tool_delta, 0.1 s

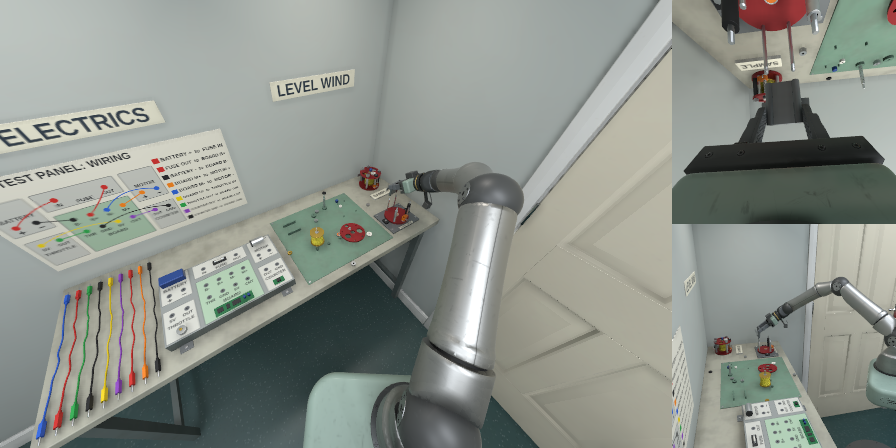R 257 559 784, -45 57 69, -84 -1 -54, 50. Head 2 45. Camera 720, 0 71 70, 100 0 0

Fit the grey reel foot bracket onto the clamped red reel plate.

R503500502501500501490
